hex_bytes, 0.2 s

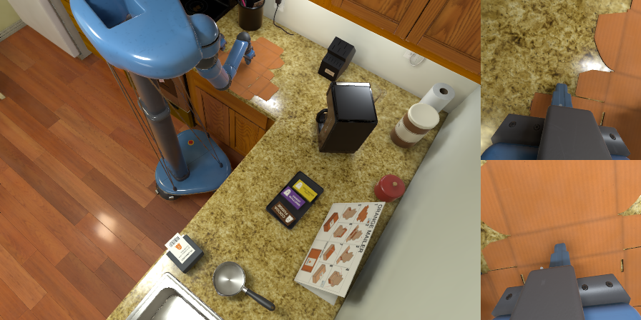R 76 1440 1389, 16 97 19, 76 0 -65, 0. L -86 1442 1502, 26 90 35, 79 1 -61, 0. Base. Camera 1458, 2 90 44, 100 -2 0

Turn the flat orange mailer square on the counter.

800800800800800800FEF7D88027ED80B7F37D6FFB800800800
